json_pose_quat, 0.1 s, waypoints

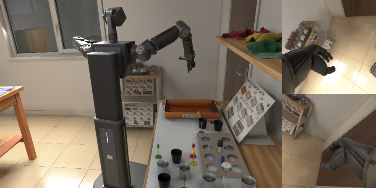R 558 -437 233, 7 4 -100, 100 -3 7, 40, tips 12 13 105, 20 66 105, 5 65 105, -9 34 55, -18 33 50. L 477 232 256, -29 10 -95, -93 20 30, 21, tips 13 -22 104, 20 -56 106, 5 -56 105, -8 -33 56, -18 -33 50. Base. Camera -1256 -768 709, 86 38 -35, 39 -92 -6
{"right": {"position": [0.558, -0.437, 0.233], "rotation": [0.010, 0.715, 0.698, 0.039], "gripper": 0.040, "thumb": [0.012, 0.013, 0.105], "index": [0.020, 0.066, 0.105], "middle": [0.005, 0.065, 0.105], "ring": [-0.009, 0.034, 0.055], "little": [-0.018, 0.033, 0.050]}, "left": {"position": [0.477, 0.232, 0.256], "rotation": [0.082, 0.618, -0.771, -0.131], "gripper": 0.021, "thumb": [0.013, -0.022, 0.104], "index": [0.020, -0.056, 0.106], "middle": [0.005, -0.056, 0.105], "ring": [-0.008, -0.033, 0.056], "little": [-0.018, -0.033, 0.050]}, "base": [0.000, 0.000, 0.000]}

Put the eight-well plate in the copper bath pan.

{"right": {"position": [0.552, -0.450, 0.243], "middle": [0.005, 0.066, 0.105], "ring": [-0.009, 0.035, 0.054], "little": [-0.017, 0.033, 0.049]}, "left": {"position": [0.477, 0.233, 0.255], "rotation": [0.083, 0.618, -0.771, -0.132], "thumb": [0.012, -0.022, 0.104], "index": [0.020, -0.056, 0.105], "ring": [-0.009, -0.034, 0.056], "little": [-0.017, -0.033, 0.050]}}
